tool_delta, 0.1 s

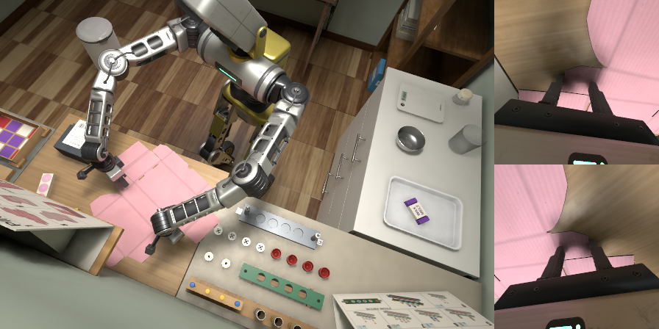R -427 1042 399, 8 99 -7, -73 11 68, 47. L -215 1041 203, -8 99 7, -73 -11 67, 48. Base. Camera 1057, 5 91 42, 100 -6 0

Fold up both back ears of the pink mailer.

R499492492511500499498 L500507491490500500498 B500500500
